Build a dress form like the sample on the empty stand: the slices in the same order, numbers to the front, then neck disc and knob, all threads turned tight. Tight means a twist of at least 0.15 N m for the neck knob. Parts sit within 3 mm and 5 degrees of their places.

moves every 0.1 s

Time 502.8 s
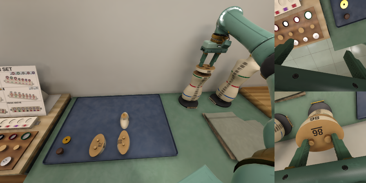C542 R599573383500600500400500496049e604535314 L368570292500600500588500453110e371533222

R498513499
R499510499
R499507499
R499504499
R499503499
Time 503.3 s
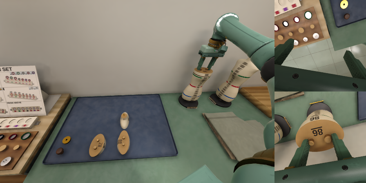C542 R598578383500600500400500496049e605538313 L368570292500600500588500453110e371533222

R500503499
R501502500
hold
hold
R500500499500500500519
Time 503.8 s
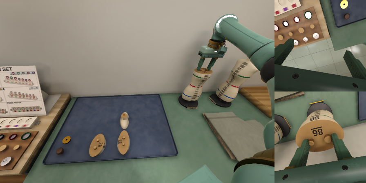C542 R598579383500600500400500496049e605538313 L368570292500600500588500453110e371533222

hold
hold
hold
R500497500
R500482500
R497468498
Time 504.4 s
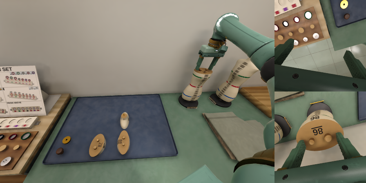C542 R598578383500600500400500496068e605537313 L368570292500600500588500453110e371533222

R483475490500496500500
R467490482500492500500
R455502475500488500500
R447508471499486500500
R444513469499486500500
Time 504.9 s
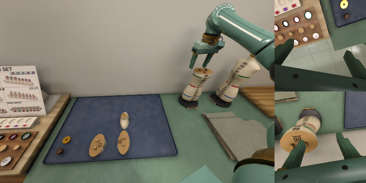C542 R580571374501600501402501480068e608536310 L368570292500600500588500453110e371533222

R444517469499486501500
R445522469499486501500
R446525470499485501500
R446526471499485501500
R446526471499485501500
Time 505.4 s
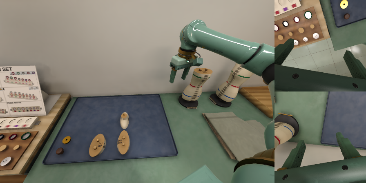C542 R551582358501600501410501456068e605540313 L368570292500600500588500453110e371533222

R446526470499486501500
R446526470499486501500
R446526470499485500500
R446526471500485500500
R447526471500486501500
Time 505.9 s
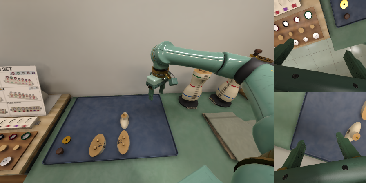C542 R523596343501600500425501433068e591545322 L368570292500600500588500453110e371533222

R447526470500486501500
R446526470500485501500
R446526470500485501500
R447526470500486501500
R447526471500486501500
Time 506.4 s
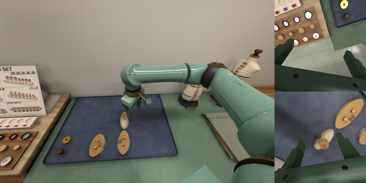C542 R495610328501600500445501416068e566554328 L368570292500600500588500453110e371533222

R446526471500485501500
R446526471500485501500
R446525471500486501500
R447525470500486501500
R447526470500485501500
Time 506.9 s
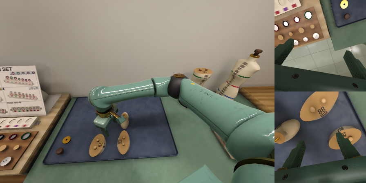C542 R466623313501600500469500405068e536564324 L368570292500600500588500453110e371533222

R449526472500486502500
R460526478500487502500
R475524486501489502500
R488515493501493501500
hold
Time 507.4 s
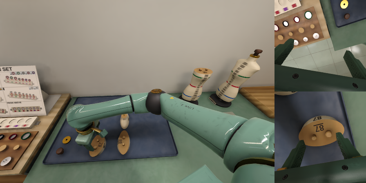C542 R449635303501600500490500401068e519572313 L368570292500600500588500453110e371533222

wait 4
R500500500
hold
R500500500
hold
hold
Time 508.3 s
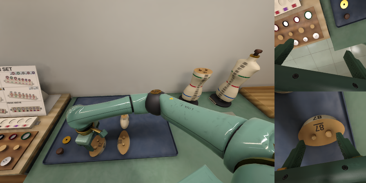C542 R448636303500600500490500401068e519572313 L368570292500600500588500453110e371533222

R502501498
R503504496499499501500
R502511497
R501516499500500500500
R501511500
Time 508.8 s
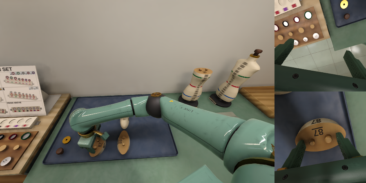C542 R449641302500600500491500400068e520575312 L368570292500600500588500453110e371533222

hold
hold
R500500499
R500500499500500500460
R500499499500500500460
R500499500500500500460
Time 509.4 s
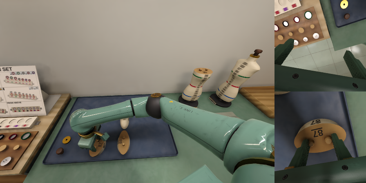C542 R449641302500600500491500400049e520575311 L368570292500600500588500453110e371533222

R500499500500500500490
R500498500500500500490
R501488500500500500490
R502476500
R508467503
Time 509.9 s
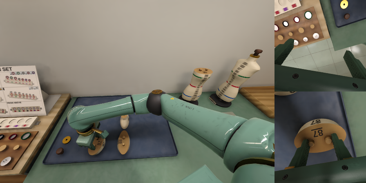C542 R450634303500600500491500400049e520573313 L368570292500600500588500453110e371533222

R517464509500501500500
R533466518500506500500
R547470525499512499500e546482524
R554473528499515499500
R555473528500515499500
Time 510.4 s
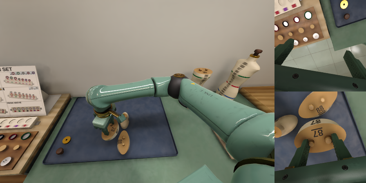C542 R468619312499600500476500403049e539562324 L368570292500600500588500453110e371533222

R554473528500515499500
R554473528499515499500
R554473528499515499500
R555473529499515499500
R555473529499515499500
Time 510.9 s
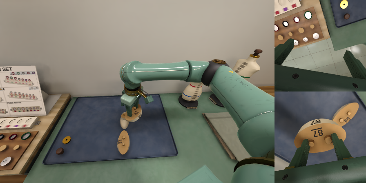C542 R496605328499600500451499413049e569550328 L368570292500600500588500453110e371533222

R554472529500516499500e550483489
R554472529500516499500e546485486
R554473528500515499500
R555473528500515499500
R555473529500515499500
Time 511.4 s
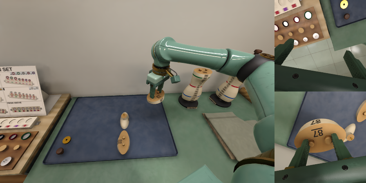C542 R527589344499600500427499432049e593542321 L368570292500600500588500453110e371533222

R555472529500515499500
R554472529500516499500
R554473529500516499500
R555473529500515499500
R555473529500515500500
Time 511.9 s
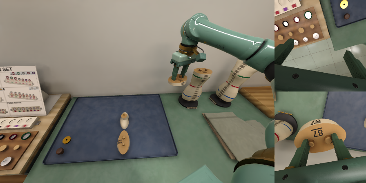C542 R556575360499600500411499455049e606536312 L368570292500600500588500453110e371533222

R555475529500516500500
R557482530500516499500
R559490531501515499500
R560495531501515499500
R558498530501515499500
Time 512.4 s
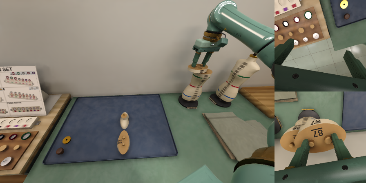C542 R586568376499600499402499481049e608534310 L368570292500600500588500453110e371533222

R549499525501514499500
R537500519501512499500
R521500511501507499500
hold
R501499500500501499500
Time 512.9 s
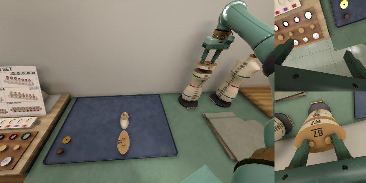C542 R599568383500600500400500495049e603533313 L368570292500600500588500453110e371533222

hold
hold
R500507500500500500504
R499514499
R499515499
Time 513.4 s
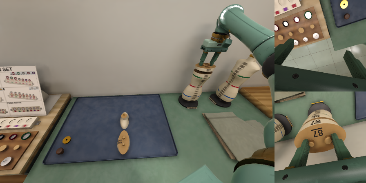C542 R598572383500600500400500495049e604535313 L368570292500600500588500453110e371533222

R500511500
R500509500
R500507500
hold
hold
hold
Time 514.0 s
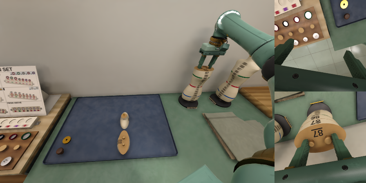C542 R598575383500600500400500495049e605537313 L368570292500600500588500453110e371533222

R500501499500500500519
hold
hold
hold
R501491500
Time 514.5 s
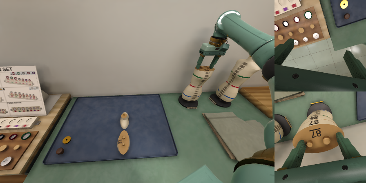C542 R598575383500600500400500495068e605537313 L368570292500600500588500453110e371533222

R501474500
R491470494500497500500
R475481483500492500500
R462496474500487500500
R453505467500483500500
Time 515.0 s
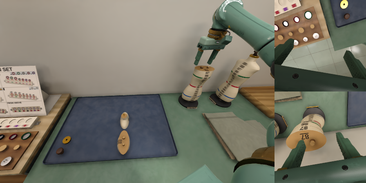C542 R587566375500600501402500482068e607534311 L368570292500600500588500453110e371533222

R448512464499482500500
R447518464499482500500
R449524465499481501500
R451529466499481501500
R452532467499481501500
